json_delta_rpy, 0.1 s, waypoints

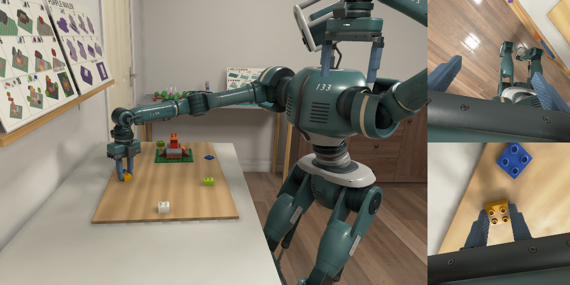R 625 -358 833, 1 -1 -100, -96 -27 -1, 31. L 325 273 1236, 0 0 -100, 0 -100 0, 110. Base. Camera 1038 750 1310, -56 -78 -29, -82 58 3

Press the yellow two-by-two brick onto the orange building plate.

{"right": {"position": {"x": -0.6, "y": -0.8, "z": -1.3}, "rotation": {"roll": -0.3, "pitch": 0.3, "yaw": 0.0}, "grip": 0.16}, "left": {"position": {"x": -0.4, "y": -0.4, "z": 0.3}}, "base": {"forward": -0.2, "left": 0.1, "turn_left": 0.0}}
